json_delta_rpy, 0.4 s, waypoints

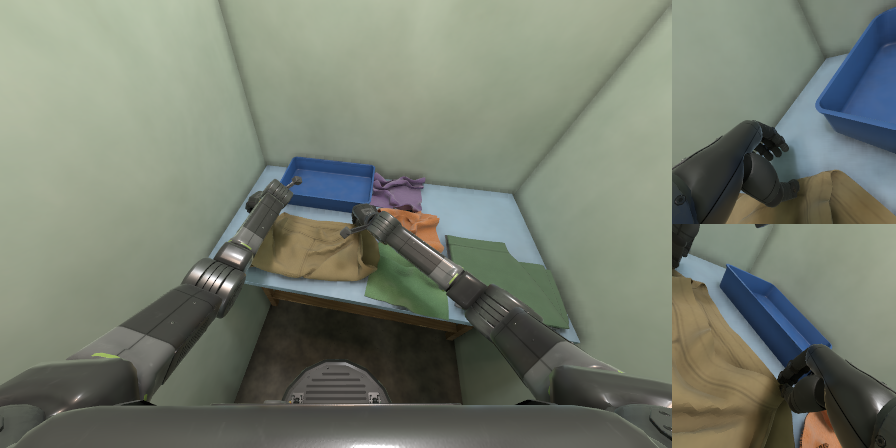R 588 -77 39, 25 7 -97, 94 24 26, 0, tips 11 51 120, 21 52 124, 4 58 127, -12 50 122, -28 51 109. L 645 262 41, 9 11 -99, -62 -78 -14, 43, tips 15 -18 124, 21 -76 125, 4 -76 125, -13 -77 122, -28 -78 110. Base. Head 0 50. Camera 71 0 666, 64 0 -77, 0 -100 0

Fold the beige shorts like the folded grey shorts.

{"right": {"position": {"x": 0.1, "y": 0.2, "z": 0.0}, "rotation": {"roll": 0.6, "pitch": -0.6, "yaw": 0.0}, "thumb": {"thumb_x": 8.4, "thumb_y": 20.8, "thumb_z": -11.3}, "index": {"index_x": -1.6, "index_y": -14.6, "index_z": -7.1}, "middle": {"middle_x": 0.9, "middle_y": -11.7, "middle_z": -6.9}, "ring": {"ring_x": 0.0, "ring_y": 0.4, "ring_z": 0.0}, "little": {"little_x": 0.2, "little_y": 0.9, "little_z": 0.0}}, "left": {"position": {"x": -6.3, "y": -13.3, "z": 9.8}, "rotation": {"roll": -1.2, "pitch": 0.8, "yaw": 0.0}, "grip": 0.46, "thumb": {"thumb_x": -0.7, "thumb_y": -0.1, "thumb_z": -0.4}, "index": {"index_x": 0.0, "index_y": 0.2, "index_z": 0.0}, "middle": {"middle_x": 0.0, "middle_y": -0.1, "middle_z": 0.0}, "ring": {"ring_x": 0.0, "ring_y": 0.3, "ring_z": 0.0}, "little": {"little_x": -0.1, "little_y": 0.6, "little_z": 0.0}}, "base": {"forward": -0.1, "left": -0.2, "turn_left": 0.0}, "head": {"pan": -0.1, "tilt": 0.0}}
